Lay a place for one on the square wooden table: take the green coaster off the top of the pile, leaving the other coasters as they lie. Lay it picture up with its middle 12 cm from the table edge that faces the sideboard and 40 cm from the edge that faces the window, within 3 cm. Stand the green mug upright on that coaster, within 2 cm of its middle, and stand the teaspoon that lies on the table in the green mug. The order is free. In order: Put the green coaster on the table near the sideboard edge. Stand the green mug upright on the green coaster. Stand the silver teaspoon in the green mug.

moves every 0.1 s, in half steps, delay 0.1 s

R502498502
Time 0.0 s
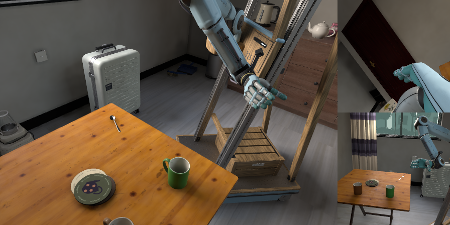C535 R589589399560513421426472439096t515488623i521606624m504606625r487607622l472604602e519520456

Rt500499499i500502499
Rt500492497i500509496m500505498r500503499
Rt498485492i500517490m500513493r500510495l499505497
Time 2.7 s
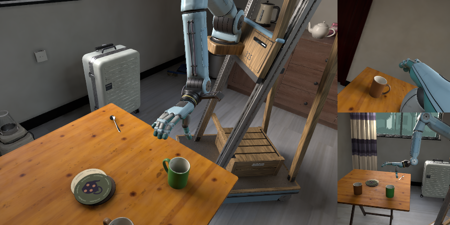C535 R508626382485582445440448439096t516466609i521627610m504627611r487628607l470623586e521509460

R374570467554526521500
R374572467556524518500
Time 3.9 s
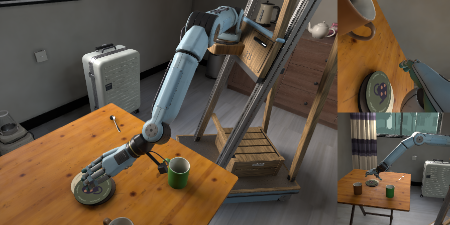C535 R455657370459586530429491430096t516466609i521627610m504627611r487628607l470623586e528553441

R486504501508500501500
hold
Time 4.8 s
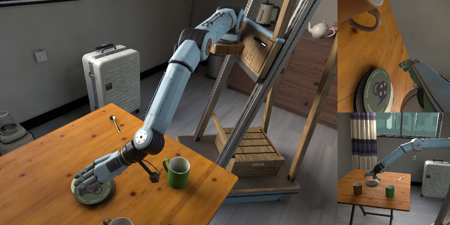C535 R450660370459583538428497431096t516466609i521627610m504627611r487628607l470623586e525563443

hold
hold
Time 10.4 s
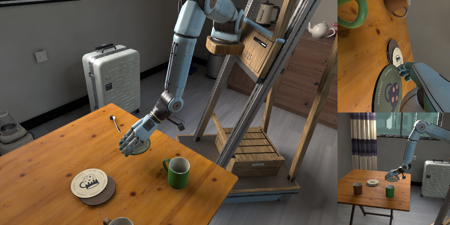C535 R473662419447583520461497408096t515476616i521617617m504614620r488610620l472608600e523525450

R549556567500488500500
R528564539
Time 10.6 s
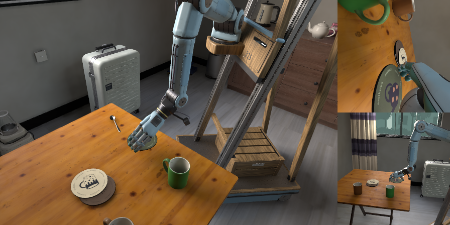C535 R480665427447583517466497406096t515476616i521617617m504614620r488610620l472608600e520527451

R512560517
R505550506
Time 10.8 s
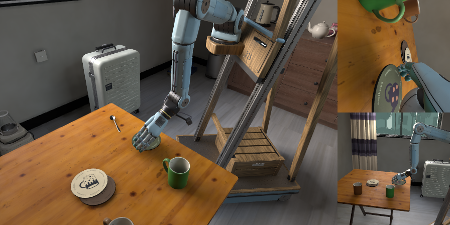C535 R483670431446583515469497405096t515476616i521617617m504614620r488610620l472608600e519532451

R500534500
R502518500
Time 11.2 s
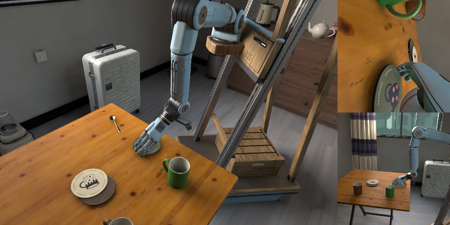C535 R483678432446583515469497405096t515476616i521617617m504614620r488610620l472608600e518539449

hold
R500500502t499500500i501495503
Rt501500500i500498501
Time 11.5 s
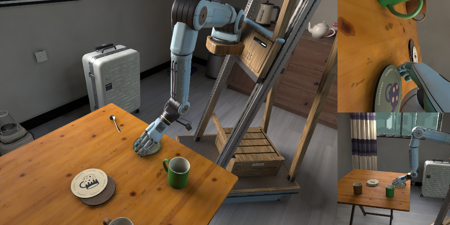C535 R483678432446583515469497405096t514476616i520617617m504614620r488610620l472608600e518539449

Rt501500500i500500499
Rt501500500i500501499m500501499r500501499l500501499
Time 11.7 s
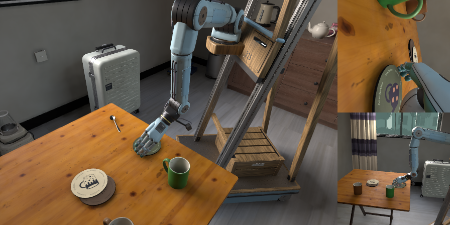C535 R483678432446583515469497405096t514475616i520617618m504614620r488610620l472608600e518539449

Rt500499499i500501499m500502499r500502499l500502499
Rt500498499m500502499
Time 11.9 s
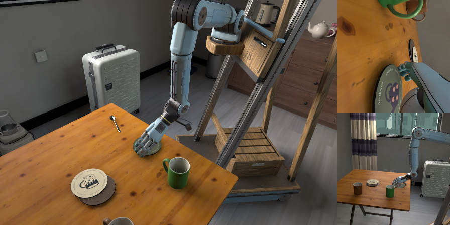C535 R483678432446583515469497405096t514475616i520618616m504614620r488610620l472608599e518539449

Rt500496498i500503498m500503498r500503498l500503498
Rt501493494i500506495m500508494r500508495l500506495
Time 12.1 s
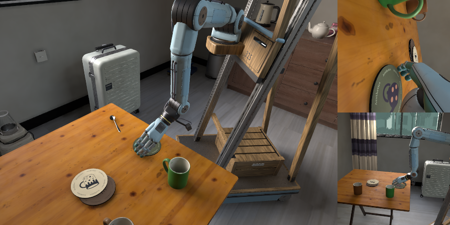C535 R483678432446583515469497405096t513474615i520619616m504616619r488612619l472610598e518539449

Rt502493494m500508494r500510493l500507494
Rt501497497i501503497r500510492l499508493
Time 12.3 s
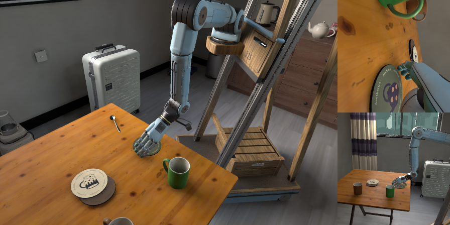C535 R483678432446583515469497405096t514470613i520621614m504618617r487614617l472612597e518539449

R502494500t500501500m500503498r500508494l499507493
R502474500t500502502
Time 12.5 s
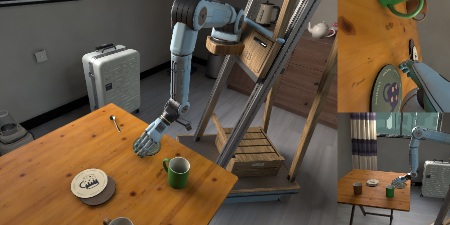C535 R483678432446583515469497405096t515467609i521624611m504624613r487621613l472617592e518539449

R504446498
R509418491500496500500l500501499
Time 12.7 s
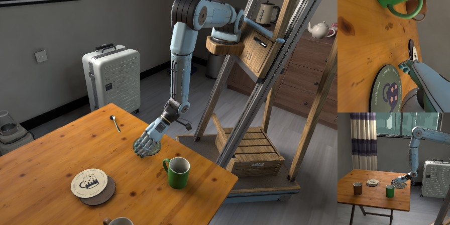C535 R483677432446583515469497405096t515468610i521624611m504625613r487625609l471621589e518538449

R520400480500494502500
R538392462500490504500
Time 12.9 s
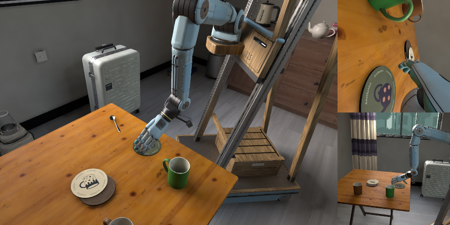C535 R483671431446583515469497405096t515469611i521624611m504625613r487626609l471621588e519533450

R557392444501486506500
R571398430503482508500
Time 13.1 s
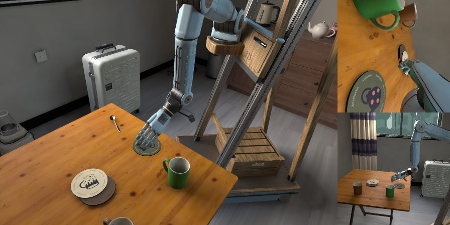C535 R486662429445582513472497404096t515469611i521624611m504625613r487626609l471621588e523524451

R580406419503478510500
R587422413503476510500
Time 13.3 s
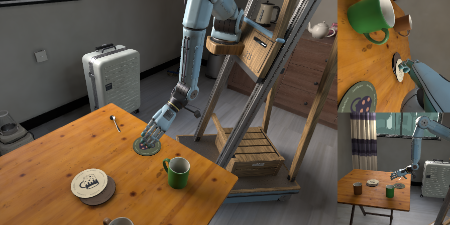C535 R491654423443581511477497403096t515469611i521624611m504625613r487626609l471621588e529516451

R593440406503476510500
R598466401503474512500
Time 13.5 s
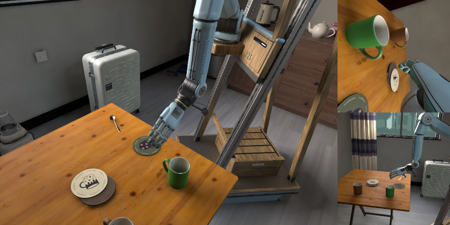C535 R498646416439579508483497401096t515469611i521624611m504625613r487626609l471621588e537510450

R600488397503474512500
R600516399503474512500
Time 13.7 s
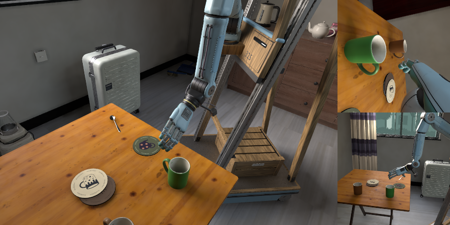C535 R506642407437577504491498400096t515469611i521624611m504625613r487626609l471621588e545508449

R597534404503474510500
R582542417501478510500
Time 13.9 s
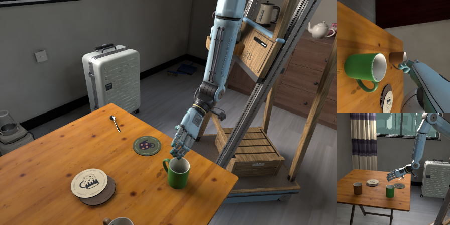C535 R514643398434575500498499400096t515469611i521624611m504625613r487626609l471621588e552509445

R564540435501482508500
R538528462
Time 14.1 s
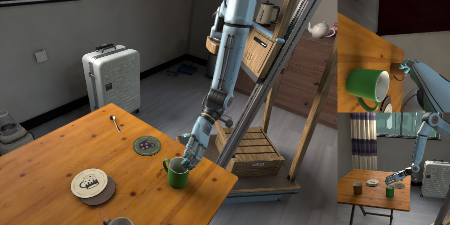C535 R522647390432573496506500400096t515469611i521624611m504625613r487626609l471621588e558514442

R518512482
R508502495
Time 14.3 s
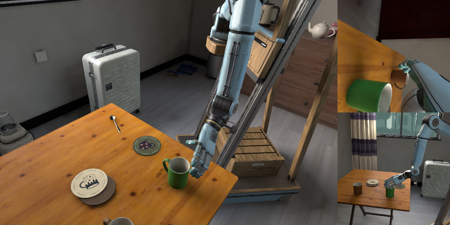C535 R526650386431572494509500400096t515469611i521624611m504625613r487626609l471621588e561518439

hold
hold
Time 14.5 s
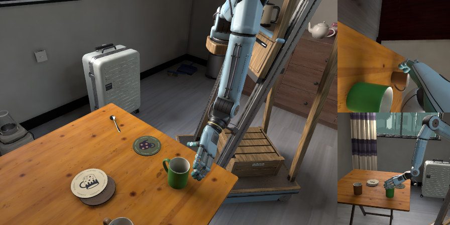C535 R527650385431572493510500400096t515469611i521624611m504625613r487626609l471621588e562519439

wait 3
R498498502
R496500504
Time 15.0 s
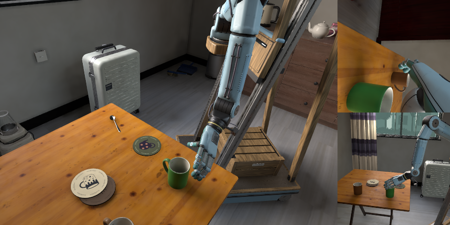C535 R527650385431572493510500401096t515469611i521624611m504625613r487626609l471621588e562519439

hold
hold
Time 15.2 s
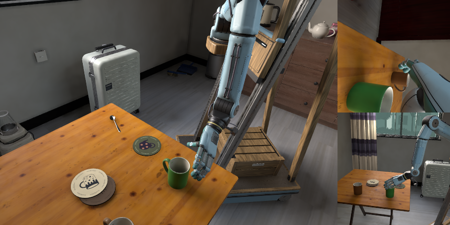C535 R526650385431572493510500401096t515469611i521624611m504625613r487626609l471621588e561519439

hold
R488516501t500501501i500501500m500499501r500498502l501498502
R474534501t500505503i500497503m500496504r500494504l501495505
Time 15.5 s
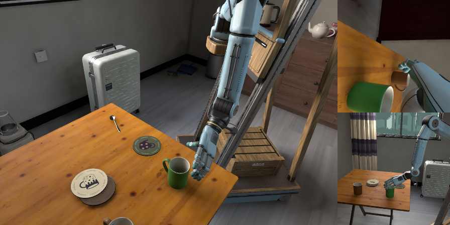C535 R526651385431572493510500401096t515469611i521624611m504625613r487626609l471621588e561519439

R462548500t500508505i500493505m500493506r500491506l501493507
R464548500t500511507i500490508m500490508r500489507l501491508
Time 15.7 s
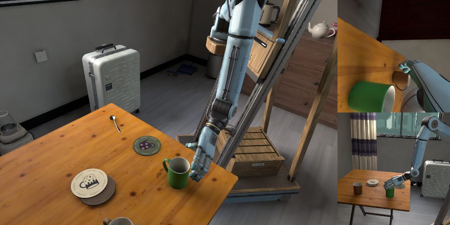C535 R524653385431572493510500400096t515470612i521624612m504624614r487624611l471619590e560521438

R468546499i500489507m500489507r500490507l500491507
R474540499i500493505m500494503r500496503l500495504
